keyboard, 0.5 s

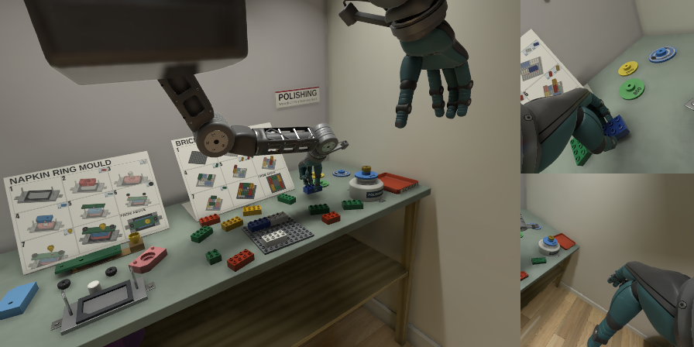R 261 76 452, 0 100 0, 87 0 50, 96, tips 15 -12 123, 21 106 124, 4 106 125, -13 107 122. L 160 381 949, 1 100 -1, 37 -1 -93, 27, tips 15 -27 124, 23 -68 125, 6 -68 125, -10 -40 61. Base. Camera 430, -3 32 95, 100 9 0

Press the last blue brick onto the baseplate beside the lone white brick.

L> a36 r22 s91 q2 j1 x15 ring 0 -1 -3
